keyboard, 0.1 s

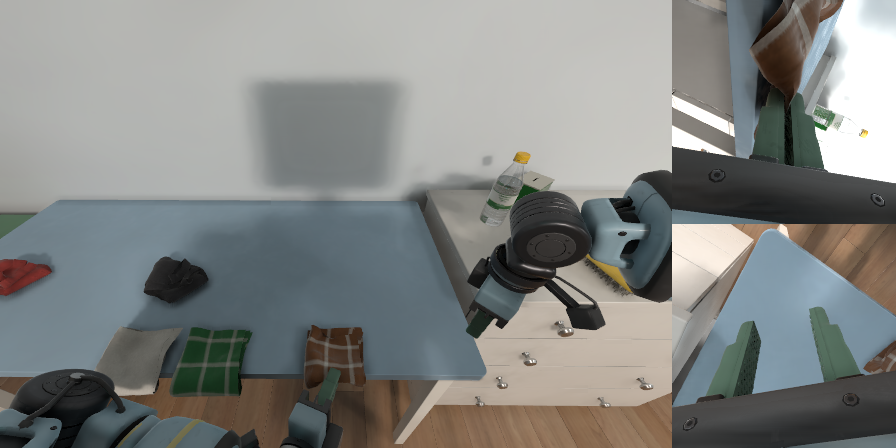R 249 408 229, -1 100 0, -70 -1 -71, 40. L -5 510 172, 34 32 88, 6 -94 32, 3. Base. Head 0 40. Camera 1340, 0 64 77, 100 0 0

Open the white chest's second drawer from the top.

L> r6 w2 k3 x3
